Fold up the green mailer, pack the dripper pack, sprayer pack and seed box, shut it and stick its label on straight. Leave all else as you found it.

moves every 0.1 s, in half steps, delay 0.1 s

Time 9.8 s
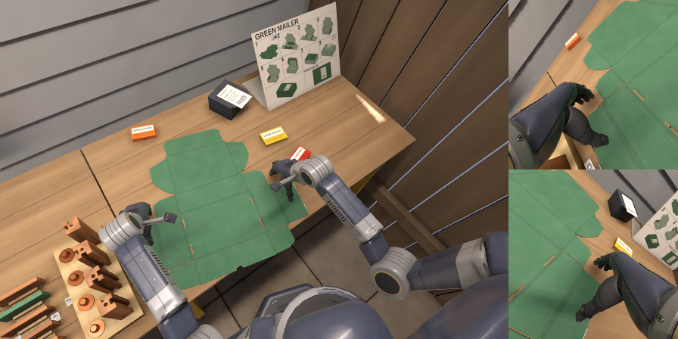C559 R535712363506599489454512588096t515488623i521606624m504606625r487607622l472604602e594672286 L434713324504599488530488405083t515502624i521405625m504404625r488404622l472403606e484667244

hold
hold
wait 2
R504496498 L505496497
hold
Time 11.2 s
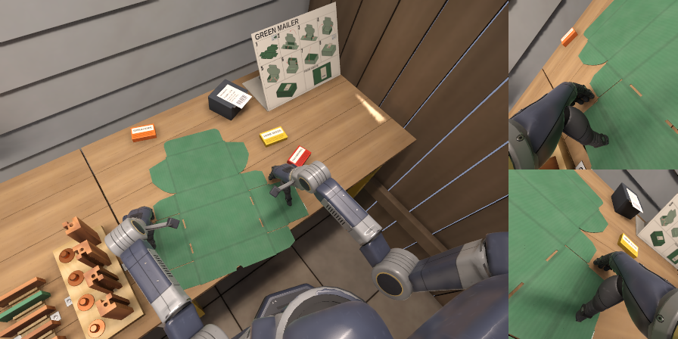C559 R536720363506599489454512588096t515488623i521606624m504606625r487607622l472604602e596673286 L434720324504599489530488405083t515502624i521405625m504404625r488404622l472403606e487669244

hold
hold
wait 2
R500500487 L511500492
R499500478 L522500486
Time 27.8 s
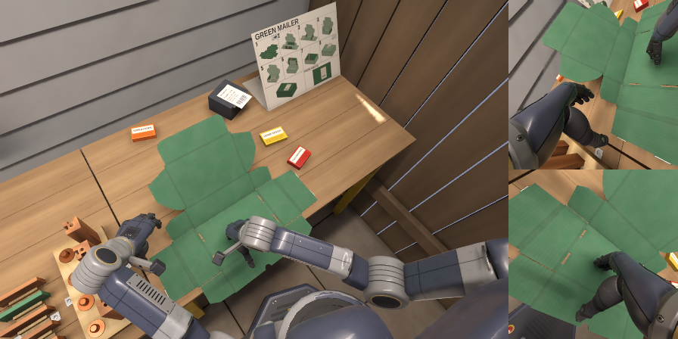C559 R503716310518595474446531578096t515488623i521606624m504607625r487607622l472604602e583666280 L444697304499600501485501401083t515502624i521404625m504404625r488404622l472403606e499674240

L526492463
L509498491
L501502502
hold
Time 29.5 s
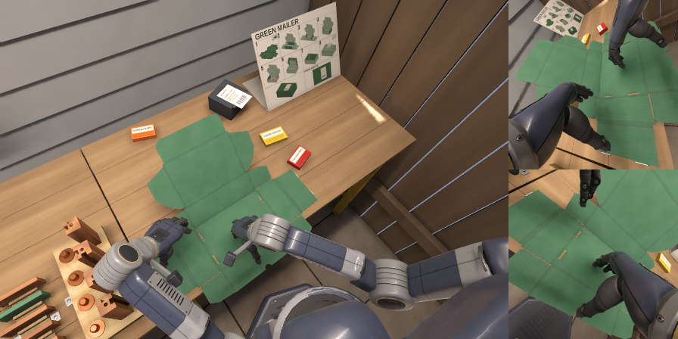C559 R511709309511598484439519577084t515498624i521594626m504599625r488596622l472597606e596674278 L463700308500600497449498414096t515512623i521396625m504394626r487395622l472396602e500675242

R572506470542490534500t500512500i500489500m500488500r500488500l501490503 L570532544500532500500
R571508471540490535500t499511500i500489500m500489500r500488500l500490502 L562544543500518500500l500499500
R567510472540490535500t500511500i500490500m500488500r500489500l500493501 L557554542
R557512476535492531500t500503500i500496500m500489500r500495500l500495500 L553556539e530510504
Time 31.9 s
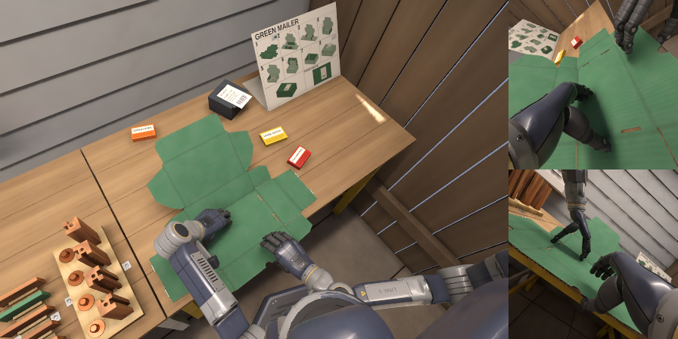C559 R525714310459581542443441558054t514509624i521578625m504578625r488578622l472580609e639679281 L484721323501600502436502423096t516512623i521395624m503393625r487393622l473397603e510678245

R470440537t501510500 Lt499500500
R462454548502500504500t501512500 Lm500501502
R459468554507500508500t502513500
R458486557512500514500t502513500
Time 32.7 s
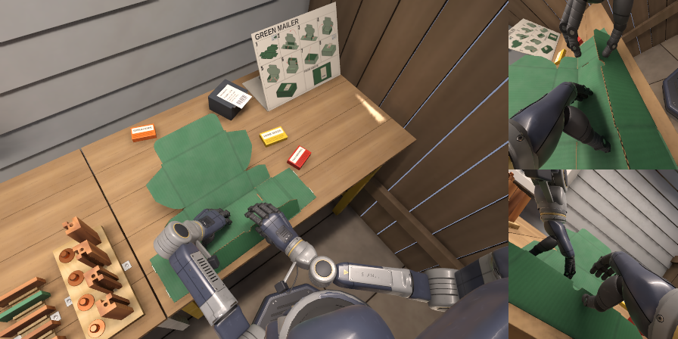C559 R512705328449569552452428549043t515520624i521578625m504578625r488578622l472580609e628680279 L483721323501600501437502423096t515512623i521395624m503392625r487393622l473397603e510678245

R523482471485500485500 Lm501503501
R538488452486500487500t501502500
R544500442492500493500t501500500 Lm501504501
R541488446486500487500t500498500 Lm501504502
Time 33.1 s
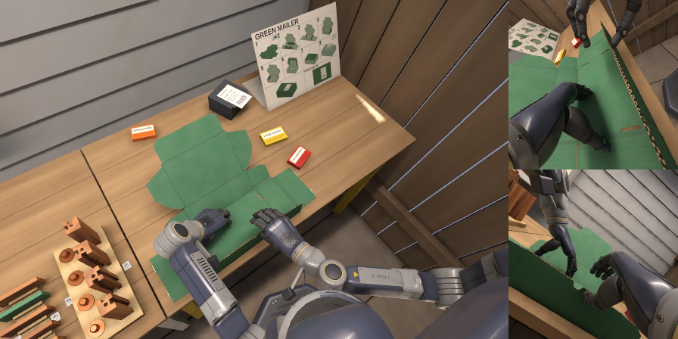C559 R519703318455577546447436555040t516523624i521578625m504578625r488578622l472580609e635680280 L483721323501600501437502423096t515513623i521395624m504392625r487393622l473397603e510678245

R534464454478500476500t499497500 Lt501499500
R526434463468500467500t499495500
R518418470467500465500t499495500
R510442481479498478500 Lm501505503
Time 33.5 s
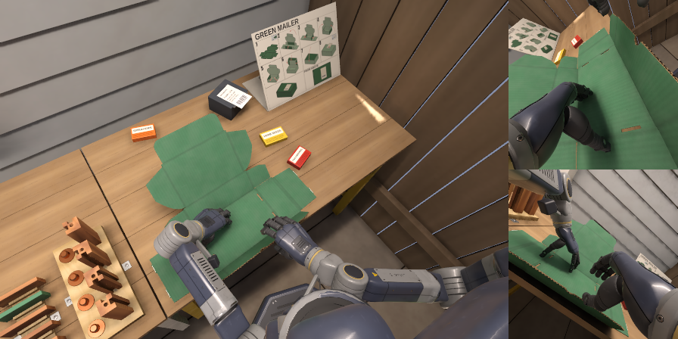C559 R525691310472592528437460566045t515518624i521578625m504578625r488578622l472580609e631680280 L483721323501600501437502423096t515512623i521395624m504393625r487393622l473397603e510678245

R503480494491498491500
R502498499
hold
hold
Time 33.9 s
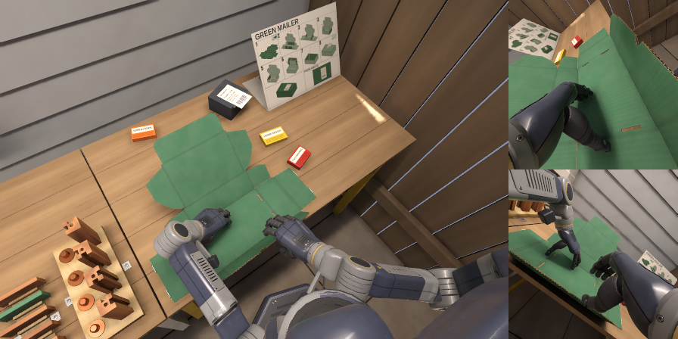C559 R526688308476594524435465567046t515516624i521578625m504578625r488578622l472580609e628680279 L483721323501600501437502423096t516512623i521395624m504393625r487393622l473397603e510678245

hold
Lm501505502
hold
Lm501506502
hold
hold
hold
hold
Lm501506503
hold
hold
hold
hold
hold
hold
hold
Lm501507502
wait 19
Lm501506502
hold
hold
hold
hold
hold
hold
hold
Lm501507502
hold
hold
Lt499500500
hold
hold
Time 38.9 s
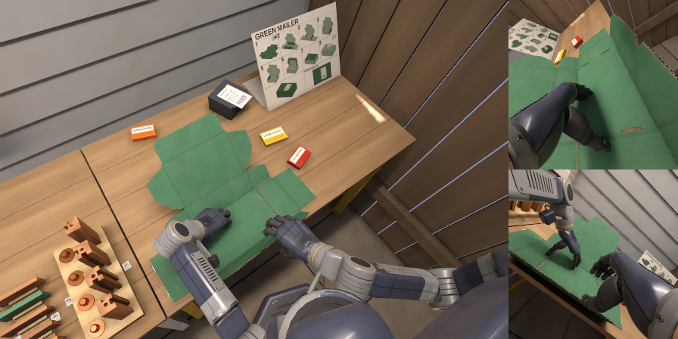C559 R526688308476594524435465567046t515516624i521578625m504578625r488578622l472580609e628680279 L484721323501600502437502423096t515512623i521395624m504393625r487393622l473397603e510678245

hold
hold
hold
hold
Lm502507503
hold
hold
hold
Lm501507503
hold
hold
hold
Lm501507502
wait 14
L503490496490498503500
L504460498490496503500
L504422503m500502500
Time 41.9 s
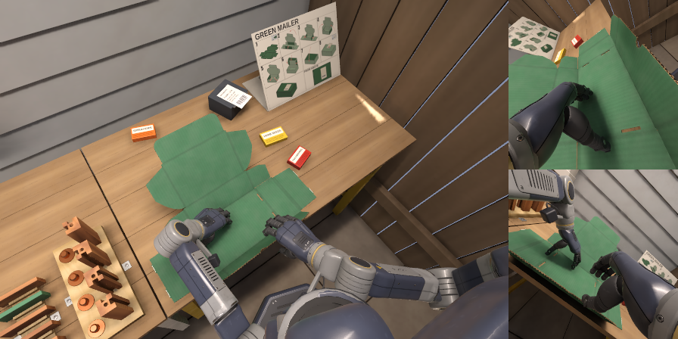C559 R525688309476594524435466567046t515516624i521578625m504578625r488578622l472580609e628680279 L484718323501600499438500422096t515512623i521395624m505399627r487393622l473397603e509678245

L504400498496498502500t500490501i500508501m499500498r500504500l499504502
L506404485500490500500t500482502i500516501m499507498r500512500l500510505
L506420474504478500500t500483501i500515501m499509499l500511505
L509442458506464499500t500486500i500512500m500511499r500511500l500512503
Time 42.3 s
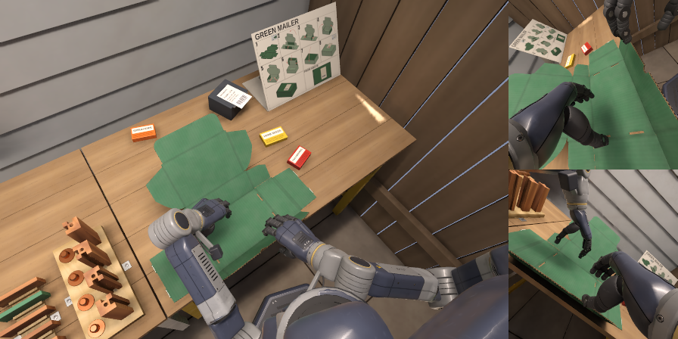C559 R525688309476594524435466567046t515516624i521578625m504578625r488578622l472580609e628680279 L484698320500600500445500416074t515497624i521409625m504406625r487403622l473407608e508678245

L513458445511452499500t500490500i500511500m500512500r500511500l500510501
L515464439512448498500t500496500i500505500m500511500r500512500l500505500
L515464439511448499500t500497500i500504500m500505500r500510500l500502500
L513466440511448499500t500498500i500502500m500500499
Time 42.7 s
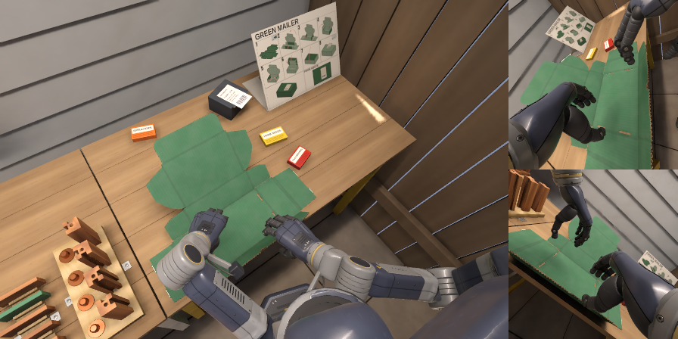C559 R525688309476594524435466567046t515516624i521578625m504578625r488578622l472580609e628680279 L487689308500600509480508402055t515488624i521418625m504418625r488417622l473416609e534680248

L513468440511446499500t501486499i500509500m500502500e615474535
L514470442511448499500t500495500i500503500m500502500
R502500499 L514474447508456498500t500502500i500498500
L507484467504474500500e548478517
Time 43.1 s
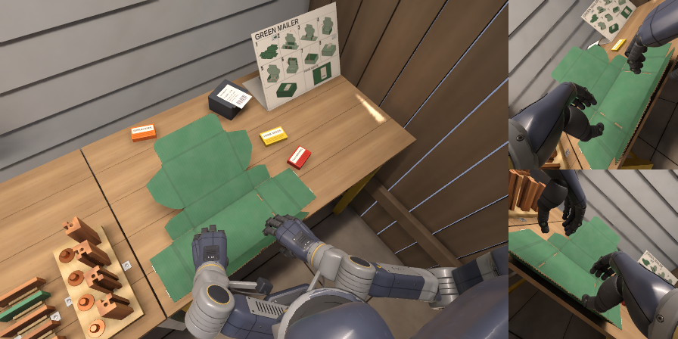C559 R525688309476594524435466567046t515516624i521578625m504578625r488578622l472580609e628680279 L489682297497599517518517403046t515482624i521422625m504419625r488419622l473417609e558673256

L502494487502492499500t500505500e515494499
hold
hold
hold
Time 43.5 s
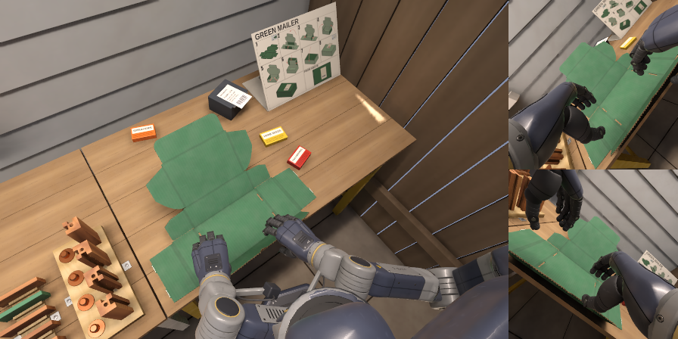C559 R525688309476594524435466567046t515516624i521578625m504578625r488578622l472580609e628680279 L489682295496598517522518404052t515486624i521420625m504419625r488419622l473417609e559672256

hold
hold
R503500496 L503500496
hold
hold
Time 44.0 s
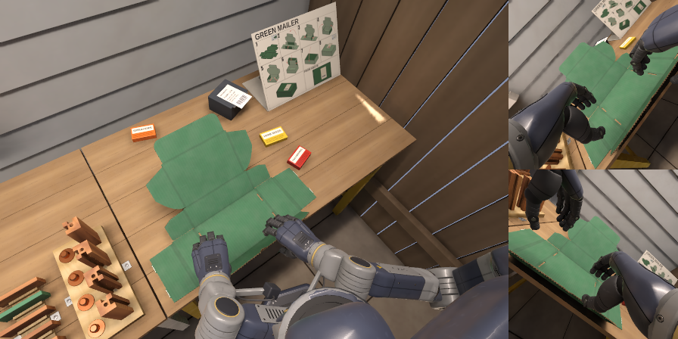C559 R526688309476594524435466567046t515516624i521578625m504578625r488578622l472580609e628680279 L489682295497598517522517404052t515487624i521419625m504419625r488419622l473417609e559672256

hold
L502498499 B499498504
B497493514
B494486529
B492479544
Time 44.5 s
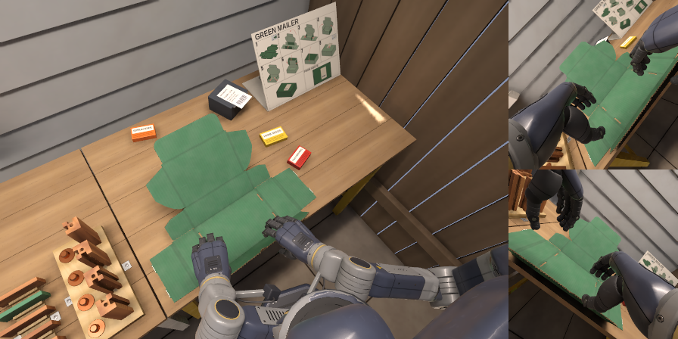C559 R525689307475594524432466565046t515516624i521578625m504578625r488578622l472580609e630680281 L489682292496598517524517405052t515487624i521419625m504419625r488419622l473417609e562672255

B490473556
B488469564
B487467568
R500500500 B487467569
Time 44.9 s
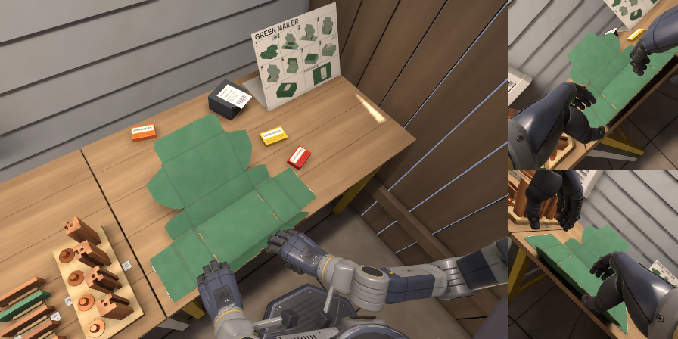C559 R529688295471594519422466552046t515516624i521578625m504578625r488578622l472580609e637680289 L497682274493598516541517410052t515487624i521419625m504419625r488419622l473417609e575672250

B488468566
B490471559
B491477549
B493483536
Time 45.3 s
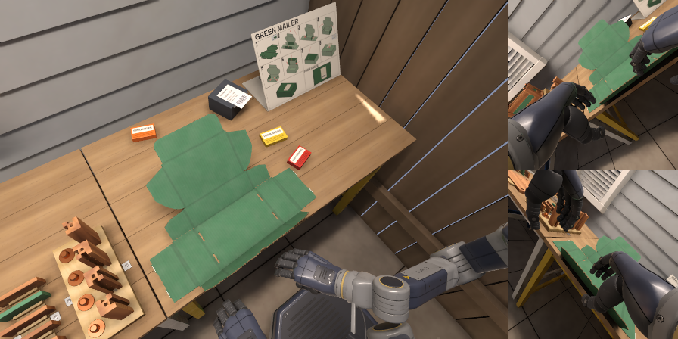C559 R535688283468594513414465537046t515516624i521578625m504578625r488578622l472580609e641680297 L507681257490598515557518420052t515487624i521419625m504419625r488419622l473417609e588672248

B496490521
hold
hold
hold
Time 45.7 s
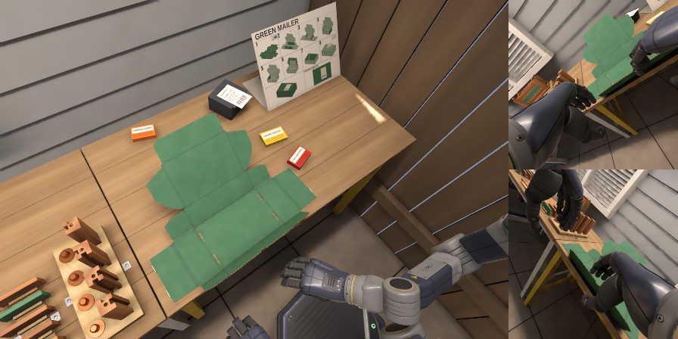C559 R537688281467594511412465532046t515516624i521578625m504578625r488578622l472580609e642680299 L511681252489598514561518423052t515487624i521419625m504419625r488419622l473417609e590672248

hold
hold
hold
hold
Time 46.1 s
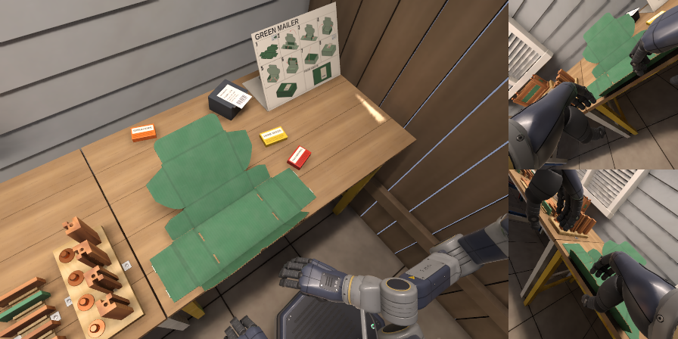C559 R537688280467594511412466532046t515516624i521578625m504578625r488578622l472580609e642680299 L510682252489598514561517423052t515487624i521419625m504419625r488419622l473417609e590672248

hold
hold
R502506499e500508500 L502506499e500508500
R502522499e500522500 L502522499e500522500
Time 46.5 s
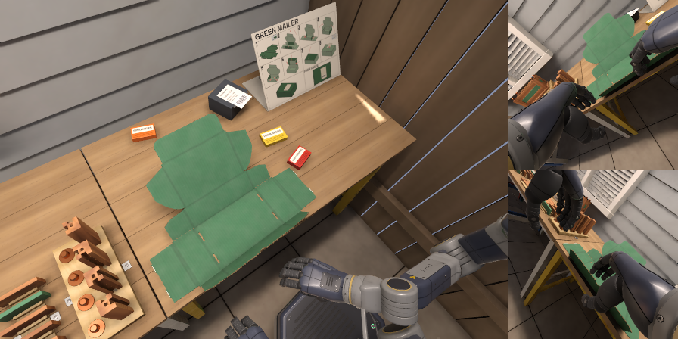C559 R537689280467594511412466532046t515516624i521578625m504578625r488578622l472580609e642681299 L510682252489598514561517423052t515487624i521419625m504419625r488419622l473417609e590673248

R502538499e501536502 L502538499e501534502
R502546499e503540501 L503546501e504538503
R503548501e504542503 L502548499e506538503
R502542499e501540502 L502542499e503540501
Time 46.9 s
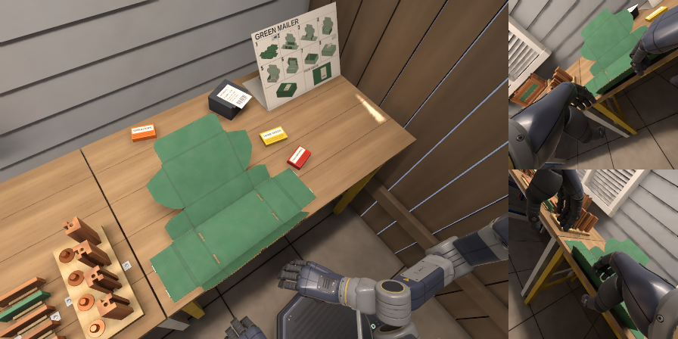C559 R537698280467594511412466532046t515516624i521578625m504578625r488578622l472580609e642689299 L510691253490598514561517423052t515487624i521419625m504419625r488419622l473417609e591680249

R502532499e499540498 L502532499e496542497
R504518498e495532496 L502518499e493538495
hold
hold
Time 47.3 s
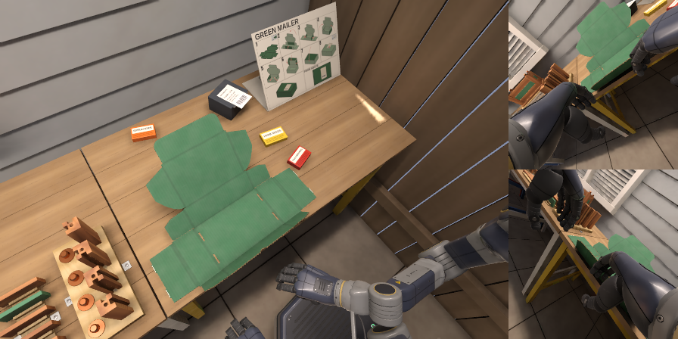C559 R537704281468594511412466532046t515516624i521578625m504578625r488578622l472580609e642695299 L510697252489598514561517423052t515487624i521419625m504419625r488419622l473417609e590688248

hold
hold
R502500508500502500500t500501500r500499500
R510496547494514497500t500504500i500498500r500497500l500498500
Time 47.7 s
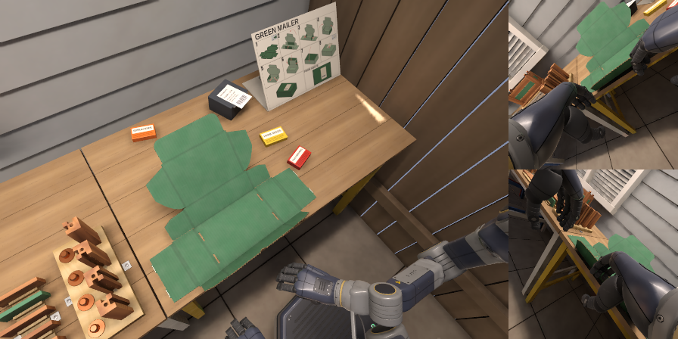C559 R537704281468594511412466532046t515516624i521578625m504578625r488578622l472580609e642695299 L510697252489598514561517423052t515487624i521419625m504419625r488419622l473417609e590687248

R518490588488528491500t501516498i500492499m500496500 L504500507t500496500i500504500m500504500r500504500l500503500
R523488608484534488500t500503500i500498500m500499500l500498500 L505502547505502504500t500495500i500505500m500505500r500505500l500504500
R525488612484536488500t501514497i500492499m500495499 L506504590509504509500t500495500i500505500r500505500l500504500
R525488612487536489500t499492501i500502500m500499500 L505504609512506509500t500496500i500505500m500504500r500505500l500504500e563464511
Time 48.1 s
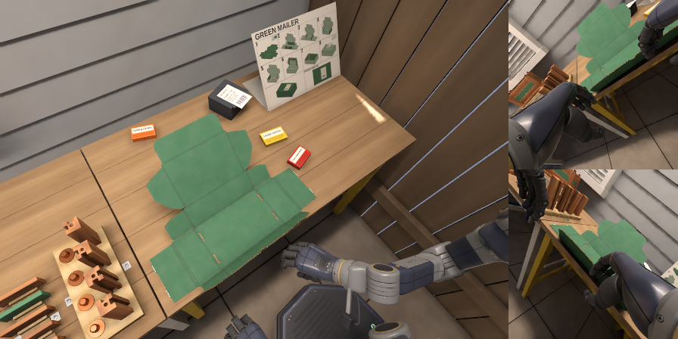C559 R541702300476597508419475553034t516525623i521573625m504576625r488575622l472578609e643695298 L510697260488598517560521423045t515483624i521423625m504423625r488423622l473420609e597684249

R524488610487534489500i500503501 L506506611513506511500t500496500i500504500m500504500l500504500e554464507
R523488608485534490500 L506506611513504511500m500501500e547468502
R523488608486534487500 L506506606512504509500t501485497i500508498m500504499l500502500e534476500
R524488610486534487500 L505502584509504509500t500497500i500503500m500501500e521484500
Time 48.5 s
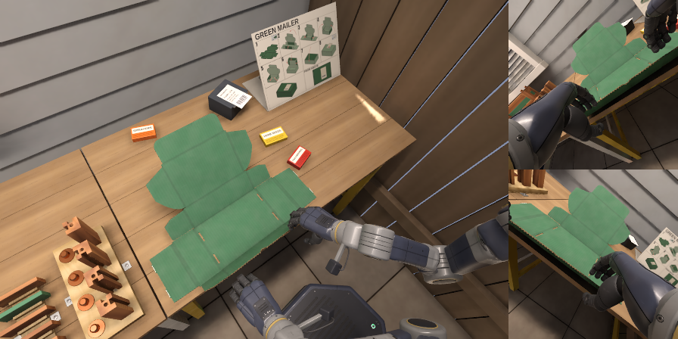C559 R547700324486599502434489574041t515519624i521575626m504575625r488575622l472578609e635695295 L511699284482595526555531423036t515478624i521428625m504427625r488427622l473425609e606677250

R523490604487534489500 L504502557508504507500t501488498i500507499m500504500e512490500
R514492568492522493500 L502500529t499507502i500496501m500499501e504496500
R506496528498510496500 Le502500499
R504498507
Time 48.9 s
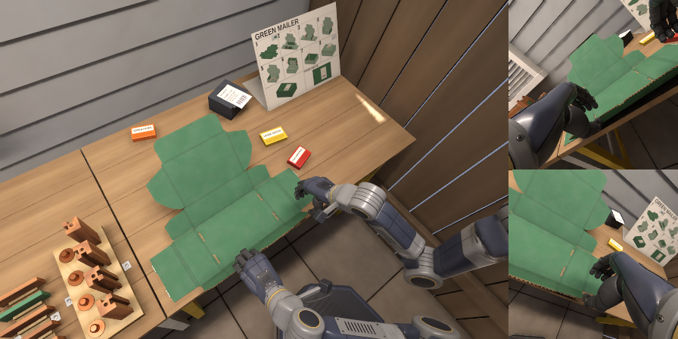C559 R551698342492600495450500586042t515518624i521576626m504575625r488575622l472578609e624693295 L512699295480593530553536423027t515473624i521432625m504429625r488427622l473425609e608676250

hold
L502500499
hold
hold
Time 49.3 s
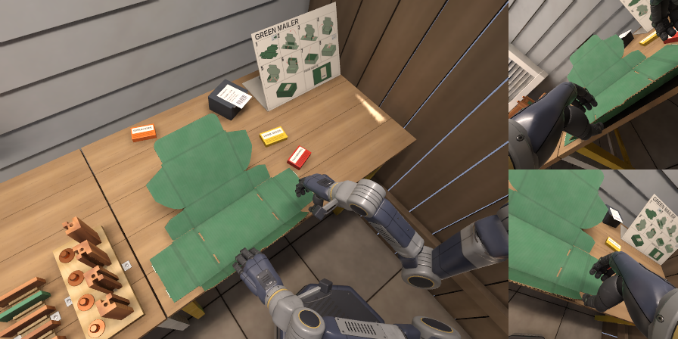C559 R551698343493600496450500587042t515518624i521576626m504575625r488575622l472578609e625693295 L512699295479593530553537423035t515478625i521429625m504428625r488427622l473425609e608676250

hold
L501500497
R498498496 L500500496
hold
hold
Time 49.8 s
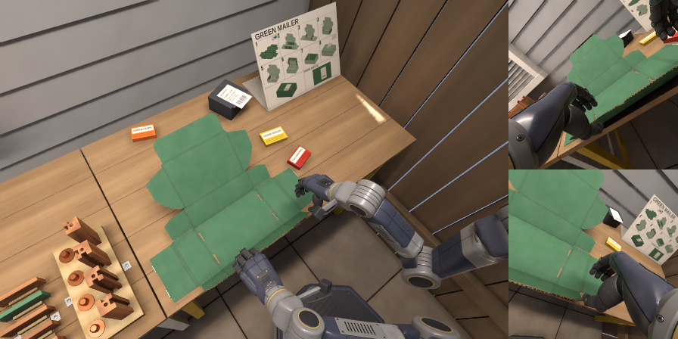C559 R551698343493600496450500587042t515518624i521576626m504575625r488575622l472578609e624693295 L512699295479593530553537423035t515478625i521429625m504428625r488427622l473425609e608676250

hold
L493522508t501495499i500501500m500501500r500504500l500504500
L484546520t501486497i500506499m500503499
L481554524t501496499i500502500m500501500
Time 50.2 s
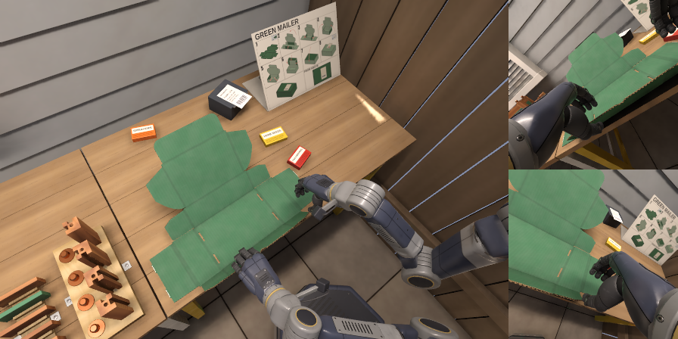C559 R551698343492600496450500587042t515518624i521576626m504575625r488575622l472578609e624693295 L510704297480593530552537423028t515473624i521430625m504429625r488430622l473428609e606678249

L482550521t501489497i500506499m500503499
L491530512t500505501i500500501m500502500e487516480
Lt500497500i500503500e488520461
Lt499507502i500498501e487522450
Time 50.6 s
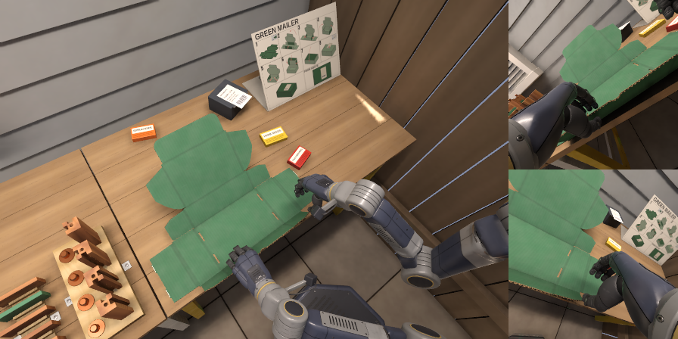C559 R550698343493600496450500587042t515518624i521576626m504575625r488575622l472578609e624693295 L507711301480593530553537423022t516469623i521433625m504432625r488431622l473429609e603682244

L501498497i500499500e484522450
Le480520451
Le480516454
R502500499 Lt500501500e479514457
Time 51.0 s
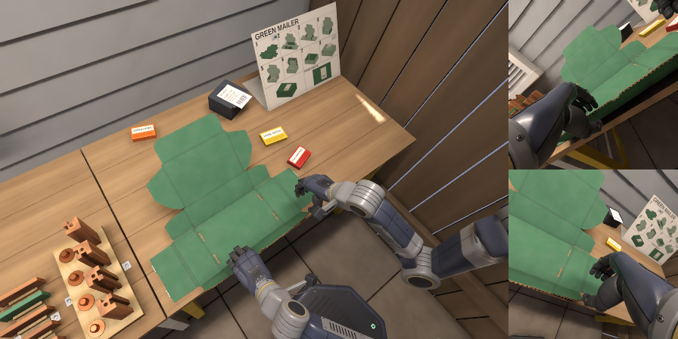C559 R550698343493600496450500587042t515518624i521576626m504575625r488575622l472578609e624693295 L507711300480593530553537423026t515473624i521433625m504432625r488431622l473429609e599686234

Le481512460
L499506503t500495500i500505500m500504500r500506500l500505500e479512466
L495516507t500495500e479510478
L493518508t500495500i500506500m500504500r500506500l500505500
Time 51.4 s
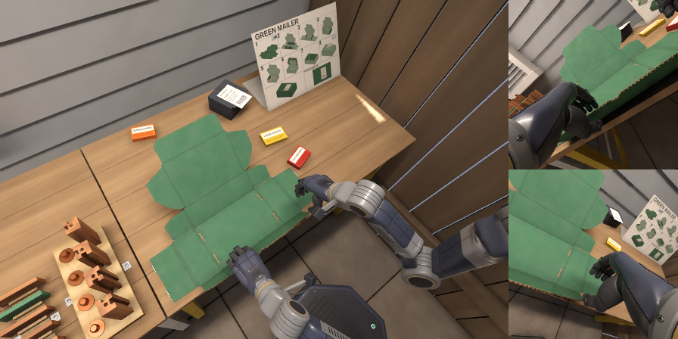C559 R551698343493600496450500587042t515518624i521576626m504575625r488575622l472578609e624693295 L506713301479593530553537423020t515470624i521436626m504435625r488436622l472433609e594688226

L497510504t500496500i500506500m500504500r500506500l500506500
Lt500496500i500506500m500504500r500506500
L502500499t500496500i500506500m500504500r500506500l500506500
Lt500496500i500506500m500504500r500506500l500506500
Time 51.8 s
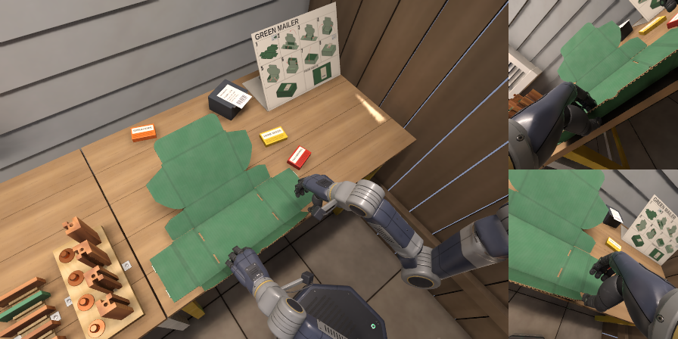C559 R551698343493600496450500587042t515518624i521576626m504575625r488575622l472578609e624693295 L506715302479593530553537423009t515466624i521443626m504439625r488443622l472439609e594689226

Lt500496500i500506500m500504500r500506500l500506500
Lt500496500i500505499m500504500l500506500
L502500499i500502499m500504500
L498498505494500497500t500500499m500504500
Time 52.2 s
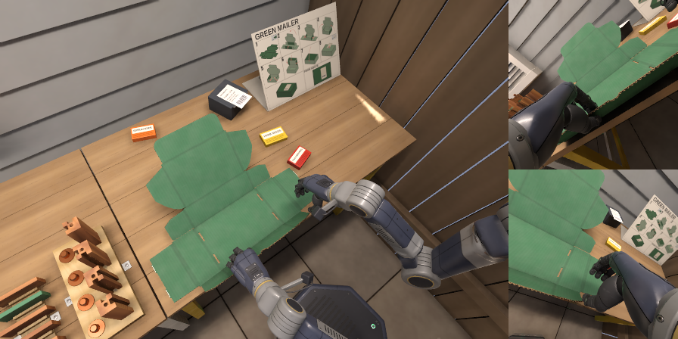C559 R551698343493600496450500587042t515518624i521576626m504575625r488575622l472578609e624693295 L506715302479593530553537423003t515463625i521447626m504444625r488449622l472447610e594689226

L492494514485500490500m500505500
L489492517477500483500t500493498i500503499m500500499r500503500l500503500
L490494515471500480500t502482494i499508497m500502498
L491496509467500477500t503473489i499513494m500504497
